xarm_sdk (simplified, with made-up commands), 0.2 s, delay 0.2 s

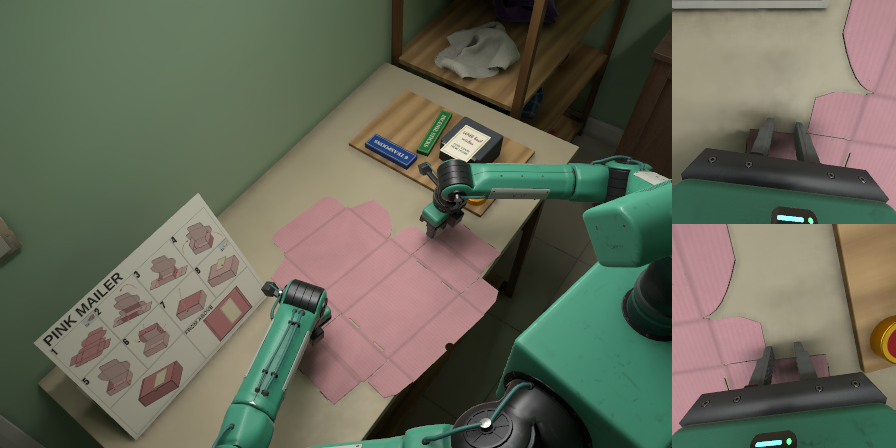R 573 -199 13, 16 1 -99, 3 -100 0, 30. L 561 227 13, 14 0 -99, 2 -100 0, 30. Base. Camera 0 525 1253, 49 -36 -80, -65 -75 -6
right.set_servo_cartesian([573.2, -198.7, 13.5, -179.9, -9.3, 1.4])
right.set_gripper_position(233)
left.set_servo_cartesian([561.2, 227.4, 13.3, 180.0, -8.3, 1.0])
left.set_gripper_position(232)
base.move(0.0, 0.0, 0.0)

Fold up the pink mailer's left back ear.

right.set_servo_cartesian([578.7, -203.3, 26.5, -179.7, -7.5, 1.4])
right.set_gripper_position(542)
left.set_servo_cartesian([568.2, 233.7, 28.3, 180.2, -7.2, 1.0])
left.set_gripper_position(386)
